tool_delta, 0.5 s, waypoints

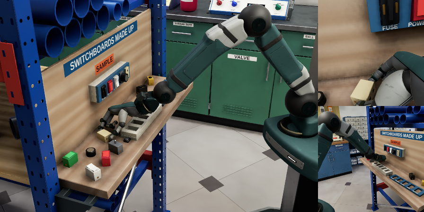R -181 673 1090, -50 66 -57, -75 0 66, 21, tips 15 20 124, 16 70 125, 6 44 71. Base. Camera 1551, 0 47 89, 100 1 0

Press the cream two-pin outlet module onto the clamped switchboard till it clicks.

R518473473502490486485t502523495i503479494m500500495
